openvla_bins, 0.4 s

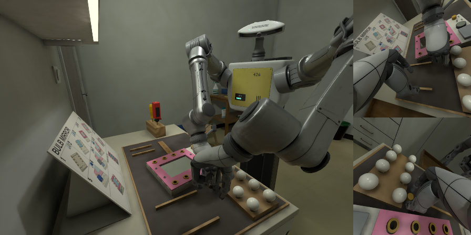R 125 235 575, 5 95 30, 31 27 -91, 17, tips 15 27 134, 17 73 135, 7 47 80, -11 44 71. L 89 188 421, 4 96 29, 82 13 -55, 27, tips 14 -20 134, 16 -81 135, 7 -47 81, -11 -43 71. Base. Camera 426, -5 -95 -29

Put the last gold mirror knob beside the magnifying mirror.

128 129 128 127 128 129 33 128 131 128 128 125 128 128 128 128 128 128 128 128 128 128 128 128 128 67 128 128 128 128 128 128 128 128 128 128 128 128 128 128 128
